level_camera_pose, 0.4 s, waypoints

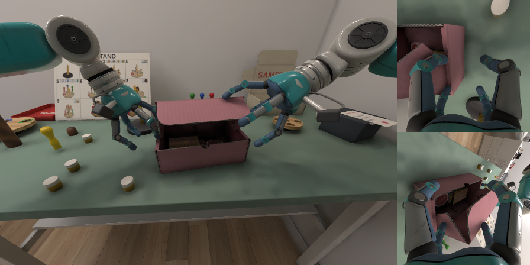R 99 123 272, -79 61 0, -55 -71 44, 111, tips 0 -62 123, 62 0 123, 0 63 123, -61 0 123. L -140 180 305, 38 92 8, -49 27 -83, 80, tips 0 47 123, 46 0 123, 0 -47 123, -46 0 123. Base. Head -3 30. Camera 1103, 0 50 87, 100 0 0
R525531318421561500445429544111t500500500i500500500m500500500r500500500 L465545326538592508451527417080t500500500i500500500m500500500r500500500 B500500500 E500500

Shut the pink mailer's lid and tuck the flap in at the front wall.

R525531318421561500445429545096m500494501r501500500 L460538329529595507449522417076m500502500r499500500
